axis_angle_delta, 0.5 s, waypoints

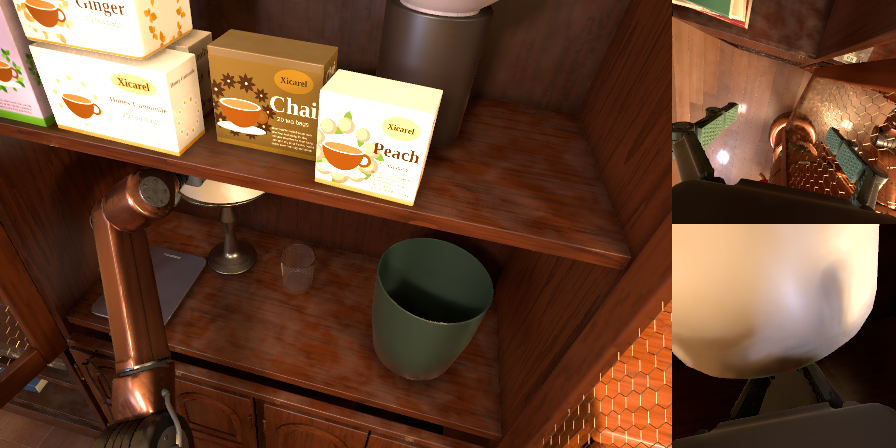R 991 -156 393, 100 0 3, 0 100 0, 23. L 561 250 449, 0 0 -100, 0 -100 0, 138. Camera 292 -523 798, 75 13 -65, 24 -97 8

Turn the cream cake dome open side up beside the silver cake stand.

right position: -9.0 -12.5 0.2; rotation: 0.01 -0.03 -1.00 6.3; gripper: 0.0
left position: 0.0 -0.1 0.0
